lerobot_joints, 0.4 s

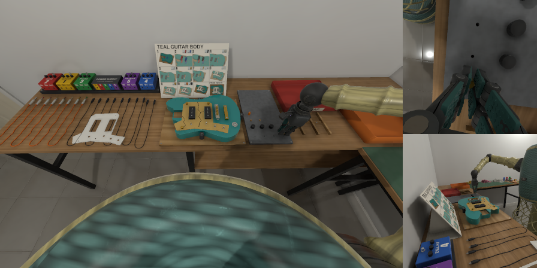R joints 127 63 38 123 -86 -66 -38, 593 -356 51, 0 0 -100, 100 -2 0, 8. Torso joints 647. Base. Head 7 55. Camera 122 8 635, 57 7 -82, 12 -99 0
{"j1.pos": 126.8, "j2.pos": 63.4, "j3.pos": 37.7, "j4.pos": 122.7, "j5.pos": -86.0, "j6.pos": -66.4, "j7.pos": -37.9, "grip.pos": 7, "t1.pos": 647.2, "forward.pos": 0.0, "left.pos": 0.0, "turn_left.pos": 0.0, "pan.pos": 6.8, "tilt.pos": 55.0}

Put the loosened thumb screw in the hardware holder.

{"j1.pos": 126.3, "j2.pos": 64.1, "j3.pos": 36.6, "j4.pos": 122.0, "j5.pos": -87.0, "j6.pos": -65.6, "j7.pos": -39.0, "grip.pos": 0, "t1.pos": 647.2, "forward.pos": 0.1, "left.pos": 0.0, "turn_left.pos": 0.0, "pan.pos": 6.8, "tilt.pos": 54.9}
